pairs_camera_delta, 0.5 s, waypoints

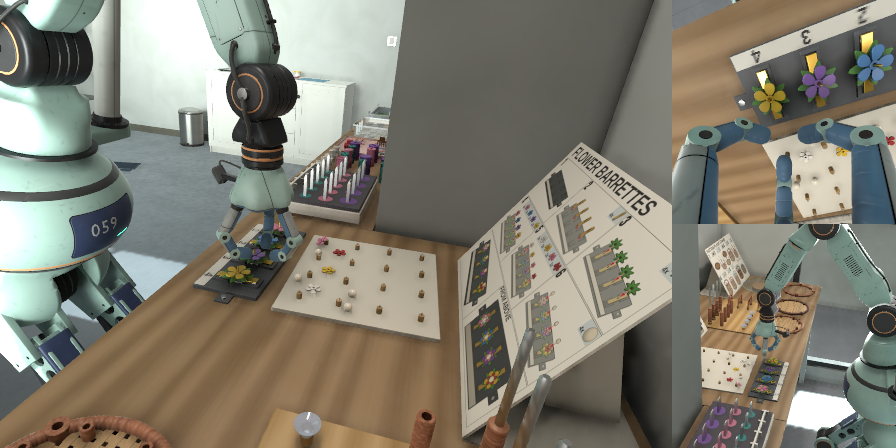R -118 50 653, -8 91 40, 88 -13 46, 34, tips 0 -24 132, 21 13 132, -22 13 132. Base. Camera 383, 8 -91 -41

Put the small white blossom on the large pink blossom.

position x=+82 y=+17 z=+2 rotation rx=-1.9 ry=+19.2 rz=+8.3 grip=-5 thumb thumb_x=+0 thumb_y=+1 thumb_z=+0 index index_x=-2 index_y=-2 index_z=+0 middle middle_x=+2 middle_y=-1 middle_z=+0 | base forward=+0 left=+0 turn_left=+0.0
